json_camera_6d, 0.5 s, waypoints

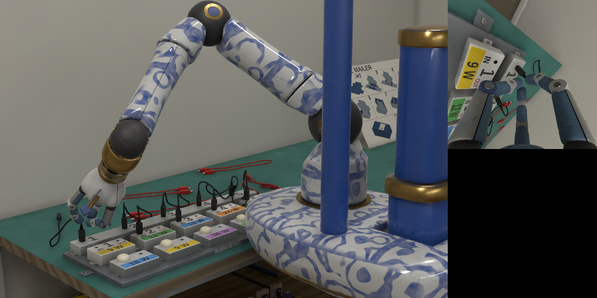R -289 149 1510, -43 67 61, -59 -72 37, 10, tips 0 -8 143, 14 6 146, -14 7 146. Base. Camera 599, -2 -97 -24
{"arm": {"position": [-0.289, 0.149, 1.510], "rotation": [-0.684, 0.198, -0.702, -0.589, -0.718, 0.372], "gripper": 0.010, "thumb": [0.000, -0.008, 0.143], "index": [0.014, 0.006, 0.146], "middle": [-0.014, 0.007, 0.146]}, "base": [0.000, 0.000, 0.000]}

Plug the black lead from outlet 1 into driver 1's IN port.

{"arm": {"position": [-0.317, 0.118, 1.559], "rotation": [0.005, 0.731, -0.683, -0.943, -0.224, -0.248], "gripper": 0.027, "thumb": [0.000, -0.022, 0.146], "index": [0.020, 0.010, 0.146], "middle": [-0.019, 0.010, 0.147]}, "base": [0.000, 0.000, 0.000]}
